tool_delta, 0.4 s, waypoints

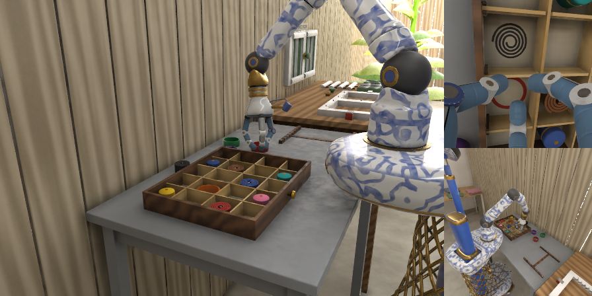R 113 368 1107, 3 97 -24, -82 -11 -55, 24, tips 0 -20 146, 17 10 146, -17 10 146. Base. Camera 458, -1 32 95, 100 2 0

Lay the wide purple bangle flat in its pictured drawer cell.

R393481475506483523493t500501501i498499500m501499500 B500500500
